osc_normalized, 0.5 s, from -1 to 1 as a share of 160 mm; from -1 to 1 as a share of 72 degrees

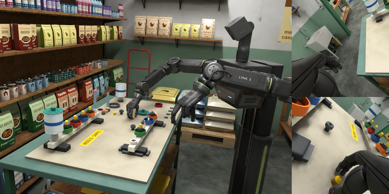R 589 -259 29, 0 0 -100, 77 64 0, 33, tips 12 16 104, 20 62 106, 5 62 105, -8 34 56, -18 33 50. L 529 409 265, 0 0 -100, -98 -21 0, 69, tips 13 2 105, 20 -80 105, 5 -80 105, -8 -33 55, -18 -33 50. Base. Camera 874 1226 598, -23 -93 -28, -97 22 5

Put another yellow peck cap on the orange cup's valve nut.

[0.000, 0.000, 0.000, 0.000, 0.000, 0.000, 0.49, 0.003, 0.034, -0.003, 0.000, -0.042, -0.003, 0.000, -0.035, -0.003, 0.000, -0.001, 0.004, -0.002, 0.000, 0.002, 0.000, 0.000, 0.000, 0.000, 0.000, 0.000, -0.71, 0.000, 0.000, 0.000, 0.000, 0.000, 0.000, 0.000, 0.000, 0.000, 0.000, 0.000, 0.000, 0.000, 0.000, 0.000, 0.000, 0.000, 0.000]
